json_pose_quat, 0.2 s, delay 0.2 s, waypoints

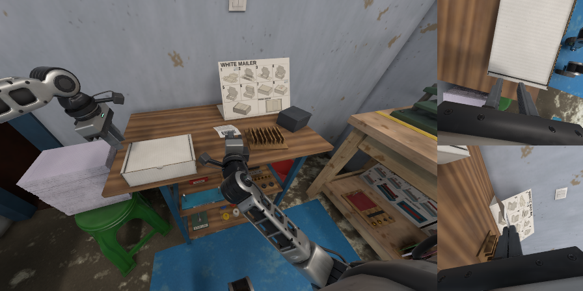R 495 -164 975, 97 -25 -5, 5 0 100, 0. L 560 202 974, 14 -17 -98, -99 1 -14, 28. Base. Head -15 42. Camera 121 -21 1288, 72 -19 -67, -26 -97 0
{"right": {"position": [0.495, -0.164, 0.975], "rotation": [0.548, 0.570, 0.447, 0.418], "gripper": 0.000}, "left": {"position": [0.560, 0.202, 0.974], "rotation": [0.012, 0.696, -0.709, 0.110], "gripper": 0.028}, "base": [0.000, 0.000, 0.000], "head": [-0.261, 0.733]}

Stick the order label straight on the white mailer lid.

{"right": {"position": [0.490, -0.070, 0.974], "rotation": [0.541, 0.557, 0.459, 0.433]}, "left": {"rotation": [0.005, 0.697, -0.708, 0.110]}, "head": [-0.250, 0.728]}
